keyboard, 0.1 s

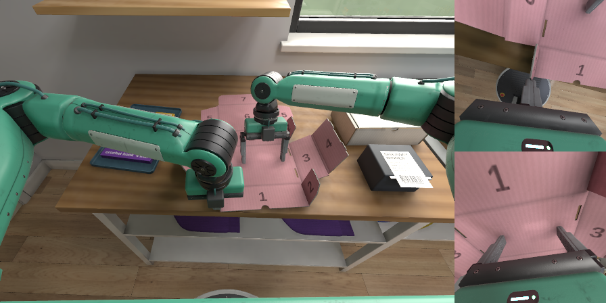R 108 501 414, 3 94 -34, 100 0 7, 108. L -25 463 242, 0 100 5, 100 0 6, 0. Base. Head -1 49. Camera 518, 0 75 66, 100 0 0

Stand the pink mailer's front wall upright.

L> r6 w7
